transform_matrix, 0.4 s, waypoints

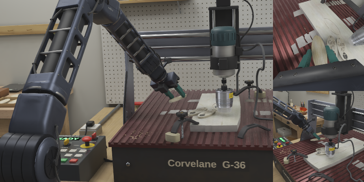R 378 830 101, 43 54 -73, 90 -36 26, 48. Camera 649 -1023 527, -23 95 -21, 97 22 -6
matrix: 0.124 0.896 0.427 0.378 0.759 -0.363 0.540 0.830 0.639 0.257 -0.725 0.101; gripper: 0.048

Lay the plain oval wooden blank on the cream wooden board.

matrix: -0.076 0.917 0.393 0.490 0.783 -0.189 0.593 0.899 0.617 0.352 -0.703 0.087; gripper: 0.038
